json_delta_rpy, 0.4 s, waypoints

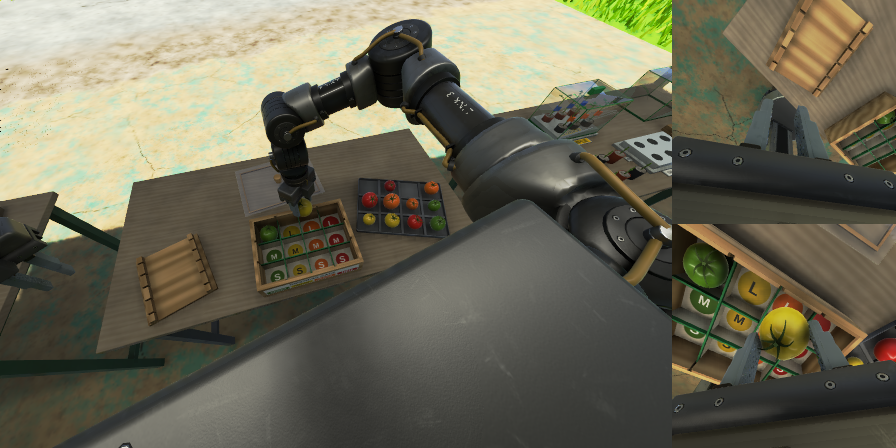R 511 -124 148, 0 0 -100, 55 -83 0, 55. L 461 370 307, 0 0 -100, 40 -92 0, 26. Base. Head -28 59. Camera 110 -31 710, 45 -23 -86, -46 -89 0

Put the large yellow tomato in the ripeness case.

{"right": {"position": {"x": 5.5, "y": 58.1, "z": -8.0}, "rotation": {"roll": 0.5, "pitch": -0.4, "yaw": -0.2}, "grip": 0.46}, "left": {"position": {"x": 0.3, "y": -0.7, "z": 0.7}, "rotation": {"roll": -0.4, "pitch": -0.1, "yaw": 0.1}}, "base": {"forward": 0.3, "left": 0.0, "turn_left": 0.0}}
